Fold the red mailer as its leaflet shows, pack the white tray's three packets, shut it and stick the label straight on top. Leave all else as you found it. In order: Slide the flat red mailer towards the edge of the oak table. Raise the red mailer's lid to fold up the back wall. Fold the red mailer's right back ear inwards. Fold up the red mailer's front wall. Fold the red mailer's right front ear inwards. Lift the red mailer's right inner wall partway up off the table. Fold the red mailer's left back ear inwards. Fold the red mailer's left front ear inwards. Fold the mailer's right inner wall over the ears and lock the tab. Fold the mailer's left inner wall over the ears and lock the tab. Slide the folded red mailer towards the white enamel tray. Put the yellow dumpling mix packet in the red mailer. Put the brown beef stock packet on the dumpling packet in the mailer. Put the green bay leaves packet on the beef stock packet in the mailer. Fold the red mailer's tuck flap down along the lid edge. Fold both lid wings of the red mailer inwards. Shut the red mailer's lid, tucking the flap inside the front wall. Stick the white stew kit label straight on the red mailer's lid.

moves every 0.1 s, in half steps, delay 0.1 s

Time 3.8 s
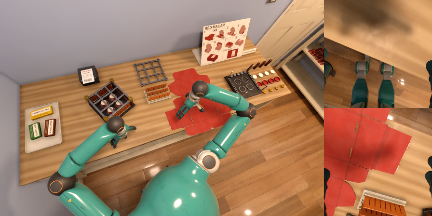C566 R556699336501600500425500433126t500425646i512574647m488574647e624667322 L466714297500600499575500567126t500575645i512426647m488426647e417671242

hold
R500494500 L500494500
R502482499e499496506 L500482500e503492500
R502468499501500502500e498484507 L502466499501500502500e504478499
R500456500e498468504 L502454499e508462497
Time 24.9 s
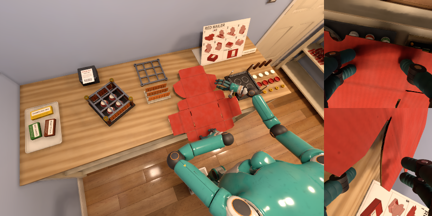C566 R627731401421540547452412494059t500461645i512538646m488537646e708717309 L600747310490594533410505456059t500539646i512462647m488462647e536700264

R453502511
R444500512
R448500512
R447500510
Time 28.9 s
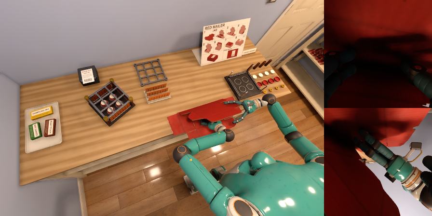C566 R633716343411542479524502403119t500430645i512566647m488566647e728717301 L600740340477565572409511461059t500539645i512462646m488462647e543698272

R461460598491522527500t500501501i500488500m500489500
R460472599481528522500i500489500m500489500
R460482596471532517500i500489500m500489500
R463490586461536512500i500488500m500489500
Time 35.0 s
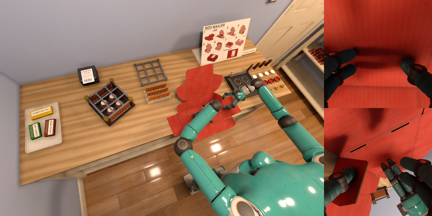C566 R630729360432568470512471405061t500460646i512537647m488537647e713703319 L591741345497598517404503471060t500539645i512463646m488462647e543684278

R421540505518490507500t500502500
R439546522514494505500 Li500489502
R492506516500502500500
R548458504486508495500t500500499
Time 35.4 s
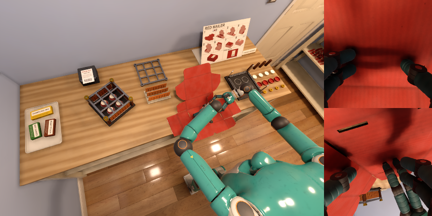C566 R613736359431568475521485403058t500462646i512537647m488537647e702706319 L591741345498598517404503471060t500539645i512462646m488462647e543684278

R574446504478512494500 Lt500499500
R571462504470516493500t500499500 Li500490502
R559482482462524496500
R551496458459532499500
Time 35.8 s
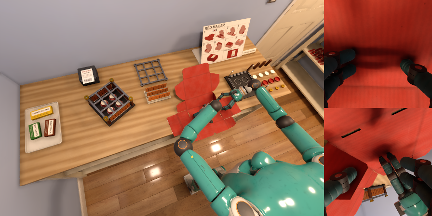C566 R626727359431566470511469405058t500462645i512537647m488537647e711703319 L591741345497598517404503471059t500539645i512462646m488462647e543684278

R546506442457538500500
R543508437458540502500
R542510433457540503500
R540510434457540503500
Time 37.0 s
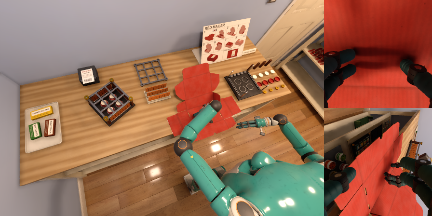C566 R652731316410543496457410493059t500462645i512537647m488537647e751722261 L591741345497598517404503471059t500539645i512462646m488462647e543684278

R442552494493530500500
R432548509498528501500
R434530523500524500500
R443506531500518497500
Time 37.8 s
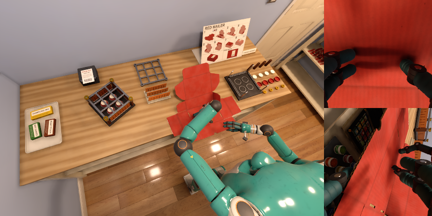C566 R631734321413545519456411510061t500459646i512537647m488537647e733732267 L591741345497598517404503471059t500539645i512462646m488462647e543684278

R473432561499482488500t500503500e464470628
R467454575500484490500t500505500e458464620
R466482587501490494500t500507500e456468591
R470504576t500508500e462482556
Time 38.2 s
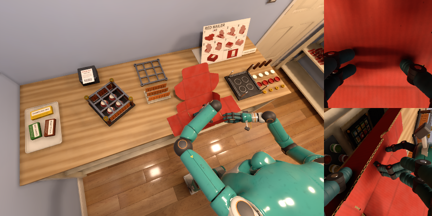C566 R626723332415552509448415506064t500456646i512537647m488537647e728727287 L591741345497598518405503470060t500539645i512461646m488462647e543684278

R496506511501500502500t500509500e496502501
R527500449502502503500 Li500492502
R552500453502498503500
R568506493501490502500 Li500493503
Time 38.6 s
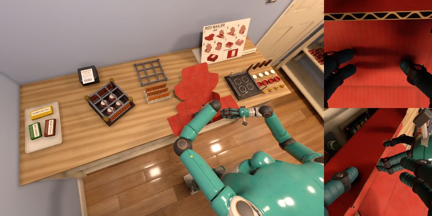C566 R627723333415552508448415505056t500465646i512537647m488537647e730726287 L591741345497598518405503470060t500539645i512460647m488462647e543684278

R580500549499478496500t500499500
R588492589500470493500e526444561 Li500494502
R595500578502472496500t500498499e522456541 Li500494502
R596522537500480500500t500498499
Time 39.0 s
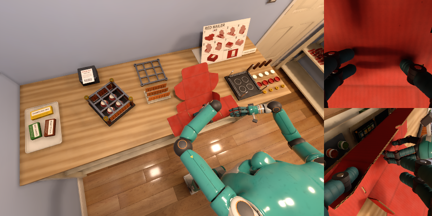C566 R645722344416554494446416496056t500464646i512537647m488537647e737717294 L591740345497598518405503470060t500539645i512461647m488462647e543684278

R581548474499494506500 Li500494502
R558560431498506511500t500498500
R530542444 Li500495501
hold
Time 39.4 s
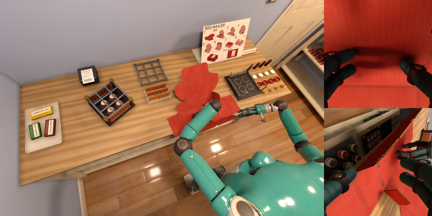C566 R659731338414551491450414495058t500462645i512537647m488537647e745720281 L591740345498598518405503470060t500539645i512461647m488462647e543684278

R498502501500502500500
hold
Li500496502
R499498508502500496500t500504501i500496500m500496500
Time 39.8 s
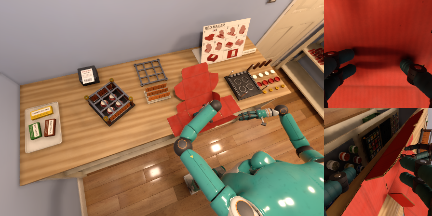C566 R660733335414550492451413495059t500462645i512537647m488537647e746721277 L591741345497598518405503470060t500538645i512461646m488462647e543684278

R493490540516500478500t500512501i500488500m500488500
R489482571531500459500i500488500m500488500
R487478585540500450500t500512500i500487500m500487500 Li500497502
R487478588540500450500t500513500i500487500m500487500
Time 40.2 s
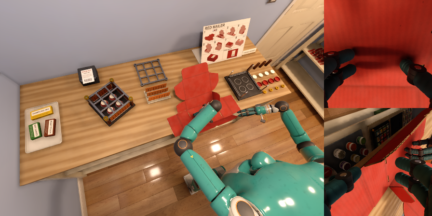C566 R659731343423564499437424485041t500471646i512529647m488529647e746716287 L591741345497598518405503470060t500538645i512461646m488462647e543684278

R487478588541502451500t500505499i500497499m500497499e466450587
R486480587541502451500t500516494i500488496m500488496e457454578
R486482587540502450500t500503499i500497499m500497499e449452574 Li500497502
R484486591541502451500t500513495i500489497m500489497e443456567
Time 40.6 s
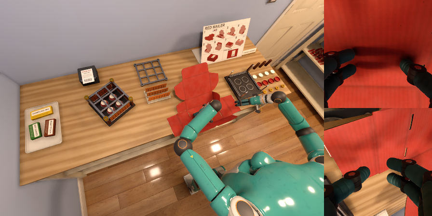C566 R657726366456586526413465466013t500486643i512516645m488516645e736701310 L591741345497598518405503470059t500538645i512461646m488462647e543684278

R472508589534502459500t500497503i500501502m500501502
R460532586524502469500t500503500i500497500m500497500
R454554575513500485500t500512495i500490496m500490496 Li500498502
R457568558505500496500t500496502i500502501m500502501
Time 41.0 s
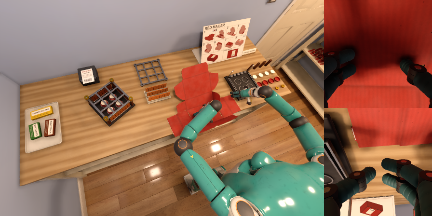C566 R651729386481587546407499463006t500489644i512512645m488512645e721697320 L591741345497598518405503470059t500538645i512461646m488462647e543684278

R473566531
R489554506500500500500i500507503m500507503
R503534485t500496501
R511512472
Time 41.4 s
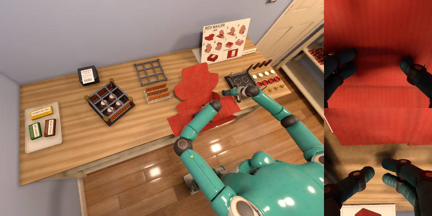C566 R646741391482587547407501463012t500485646i512513646m488514646e716701319 L591741345497598518405503470059t500538645i512462646m488462647e543684278

R516510465
R515504463497500502500t500496500i500506501m500504500
R510476464488498511500t500487500i500517501m500513500 Li500498502
R505446464477498523500t500480500i500529500m500520500 Li500498502
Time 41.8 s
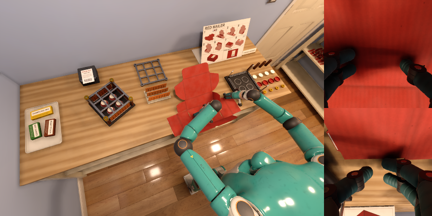C566 R649740384480586546407498463016t500482645i512514646m488516646e723702317 L592741345498598518404503471059t500538645i512462646m488462647e543684278

R507442457464498535500t500481500m500519500 Lt500501500
R509460443456496544500i500511500
R511468436454496548500i500502500
R510470434453496551500e532530460
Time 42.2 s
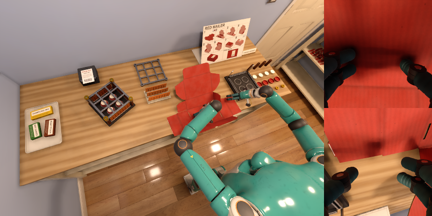C566 R650730374459588526412469465057t500463646i512539646m488535646e729701314 L592741345498598518404503471059t500539645i512462646m488462647e543684278

R512472433453496551500i500499500e526538455
R514478429456496548500i500499500
R521494421463500544500
R528516411471504537500
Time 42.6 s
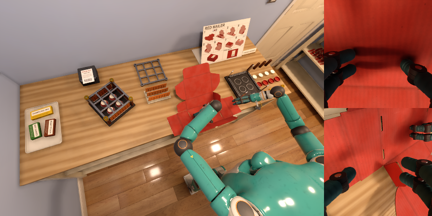C566 R652723358428570497432429481060t500461646i512538646m488537646e736709304 L592741345498598518404503471060t500539645i512462646m488462647e543684278

R537544404482508529500
R541558408492510519500
R528540444497506510500 Lt500499500
R508516481
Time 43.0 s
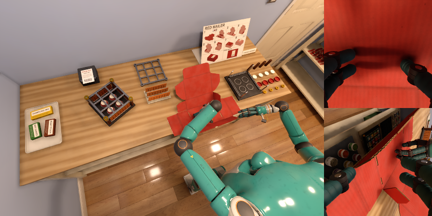C566 R660731335414550493450414496060t500461646i512538647m488537646e746721276 L592741345498598518404503471060t500539645i512462646m488462647e543684278

hold
R498502504499500498500
R500502503 Lt500501500
hold
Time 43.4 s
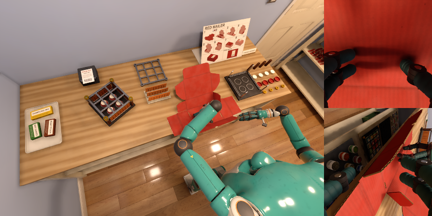C566 R660731334414550494450413496060t500461646i512538647m488537646e746721276 L592741345498598518404503471059t500539645i512462646m488462647e543684278

hold
hold
R453500501500498500500
R412498504500494500500
R416484532500484500500
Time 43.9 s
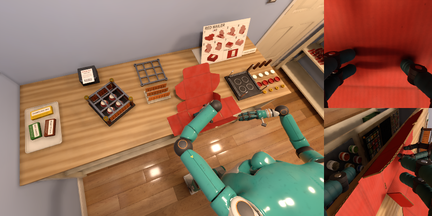C566 R654731334414550492450413495060t500461646i512538647m488537646e741723281 L592741345498598518404503471060t500539645i512462646m488462647e543684278

R435470557500476500500
R432466552500468500500 Li500498503
R419470529500464500500 Lt500499500
R414484496500464500500t500501500
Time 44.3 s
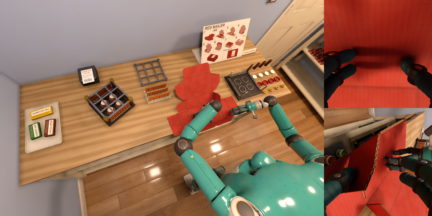C566 R640726342416550478452413487060t500460646i512538647m488537646e730718298 L592741345498598518404503471060t500539645i512463646m488462647e543684278

R416502469500468500500 Li500497502
R435522444500480500500t500502500
R459530440
R500504490500504500500
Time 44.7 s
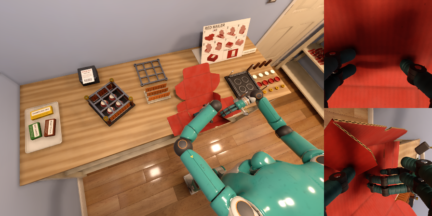C566 R622727334424550459456413476060t500461646i512538647m488537646e715718305 L592741345498598518404503471059t500539645i512462647m488462647e543684278

R535472549500510500500
R565470569500520500500
R582484558500528500500
R598500539498534501500t500499500
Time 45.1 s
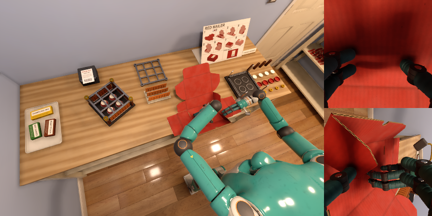C566 R631723343420550468454413481059t500462646i512538647m488537646e724715305 L592741345498598518404503471059t500539645i512462647m488462647e543684278

R605514523498538504500e578520428
R611530503500546507500e581534392
R613542489500554510500
R609552485500556510500
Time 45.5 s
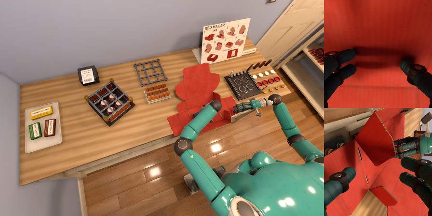C566 R655727346412547496453412497060t500461646i512538647m488537646e742722282 L592741345498598518404503471059t500539645i512462647m488462647e543684278

R591556491499552508500
R534558512499532506500
R480548533
R464504538499502498500 Li500497501
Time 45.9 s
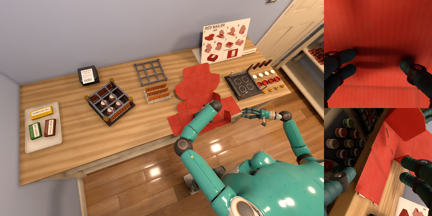C566 R669737346412542522459409510060t500461646i512538647m488537646e745726265 L592740345498598518404503471059t500539645i512462647m488462647e543684278

R472458529498500497500
R473424521499494496500
R465410514498488494500 Lt500501500
R454410502500484493500t500501500
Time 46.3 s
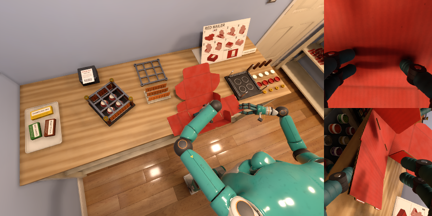C566 R662730352413544521457410510061t500460646i512538647m488537646e743724275 L592741345497598518404503471059t500538645i512462646m488462647e543684278

R443416488500478493500t500502500
R431426479498474494500
R422438474498474494500t500503500e459474574 Li500497503
R414454470500476493500e448480567 Lt500501501
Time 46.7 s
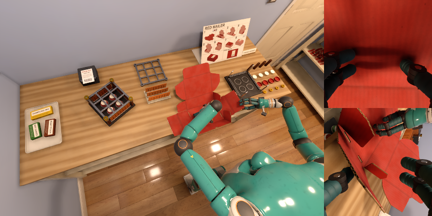C566 R650712350413549507451413504061t500460646i512538647m488537646e740716292 L592741345497598518404503471059t500539645i512462646m488462647e543684279

R420468471501478494500
R466488485500492497500
R521508501498506501500
R570526502499516506500 Lt500500499i500498502
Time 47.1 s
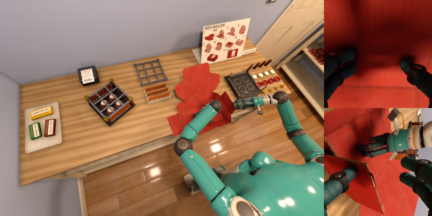C566 R636704344415553496448415497059t500461646i512538647m488537646e732712303 L592741345498598518404503471060t500539646i512462647m488462647e543684278

R592534492501518504500
R568524473504510492500t500501499
R525508463507498477500t500500499
R489498478512490460500t500499500
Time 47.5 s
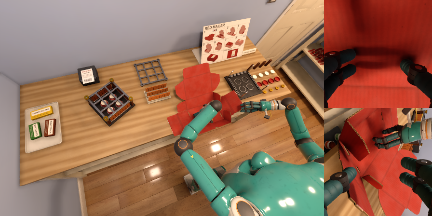C566 R652709341415553505447415501058t500462645i512538647m488537646e744715290 L592740345498598518404503471059t500539645i512463647m488462647e543684278

R470496503516486448500e472432599 Li500497502
R462496519515484441500e445422615
R461496522517484439500e425420610
R461494522519484440500e411422598
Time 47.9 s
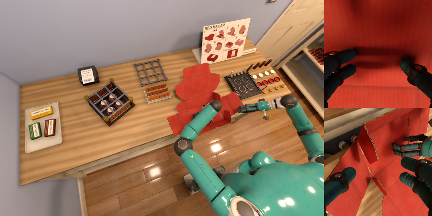C566 R648710340439579505421440487059t500462645i512538647m488537646e739701307 L592741345498598518404503471059t500539645i512462647m488462647e543684278

R460498520518484441500e406418587
R459496522518484441500e405398577
R463496521518484444500e409394559 L495514496498498507500
R477498513510490464500e443432531 L494470492498496507500
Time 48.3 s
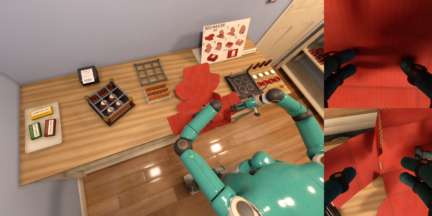C566 R640709345485598514406490468059t500461645i512538647m488537646e715676330 L592741345498598517404503471059t500539645i512462647m488462647e543684278

R486502505e476472511 L492420489499494506500
R460506508e469474509 L486394488507504500500i500501499
R427514516e441472512 L472408483511516494500i500503499
R410524521e423488508 L452446484516532488500i500502499
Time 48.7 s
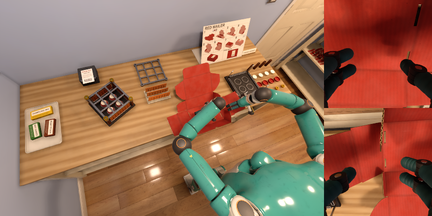C566 R632710348494598517406500465059t500461645i512538647m488537646e705669333 L589723342498598520404503472060t500539645i512460648m488462647e536675276

R412536520 L439482483521546481500i500501499
R434554515 L437496483524552479500i500501499
R458578507 L439502483524552479500
R477592503 L441506485523554480500
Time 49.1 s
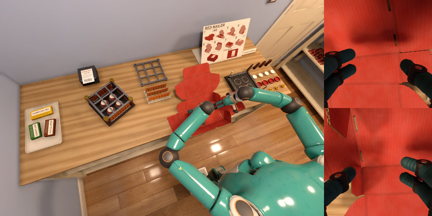C566 R616719352495599516406501465059t500461645i512538647m488537646e691674333 L576718339521592533402519507059t500539645i512462647m488462647e519678258

R486592501 L437506487524554482500
R493574500 L436506489525552481500
R497556500 L437508487524554479500
R500546500 L440510491524554479500
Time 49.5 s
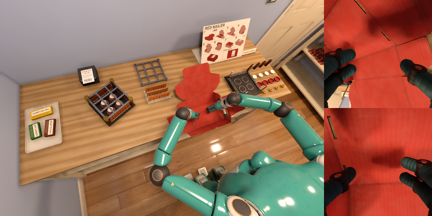C566 R613735352494599516406500465059t500461645i512538647m488537646e690681331 L565719337545582535414528544059t500539645i512463647m488462647e513681246

R500542500e500530490 L444512495523550480500
R500526500 L466510498514532489500
R503518500
Ri500502502
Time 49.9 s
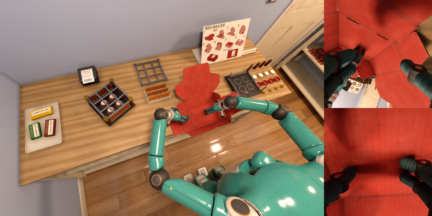C566 R612741351493598516406499465058t500461645i512536645m488537646e690685329 L554720335567569528439529574059t500539645i512463647m488462647e514686244

L501502502500500500500
Ri500503502
L496504505500502500500
Ri500504503 L484522525500508497500
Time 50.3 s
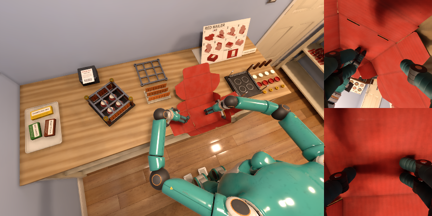C566 R612741351493598516406499465058t500461645i512536645m488537646e690685329 L554720335567569528439529574059t500539645i512463647m488462647e514686244

L471544547501516494500
Rt500499500 L473552553499512496500
Ri500505503 L480550553499504498500
L483548553498500501500
